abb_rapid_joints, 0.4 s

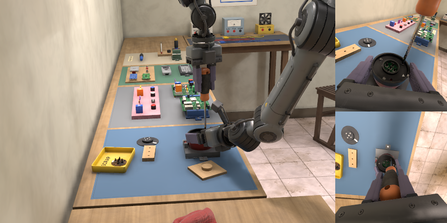R joints 67 9 -106 95 -73 -23 69, 329 1 202, -2 0 -100, -96 -29 2, 33. L joints 21 28 -97 62 27 26 -138, 343 30 58, 43 -85 -31, -89 -45 1, 81. Torso joints 669. Base. Camera 505 1176 544, -5 -94 -33, -100 7 -4
T_ROB_R: MoveAbsJ [67.2,9.1,-105.8,95.3,-72.6,-23.3,68.9], vmax, fine, tool0;
T_ROB_R: g_MoveTo 32.9;
T_ROB_L: MoveAbsJ [20.6,28.0,-97.2,61.7,27.0,26.1,-137.9], vmax, fine, tool0;
T_ROB_L: g_MoveTo 80.7;
Set_torso [669.1];
Set_base [0.0,0.0,0.0];

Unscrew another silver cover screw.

T_ROB_R: MoveAbsJ [66.9,9.4,-106.1,95.4,-71.9,-23.7,88.1], vmax, fine, tool0;
T_ROB_R: g_MoveTo 19.5;
T_ROB_L: MoveAbsJ [20.6,28.1,-97.3,61.9,26.9,26.1,-137.9], vmax, fine, tool0;
T_ROB_L: g_MoveTo 71.7;
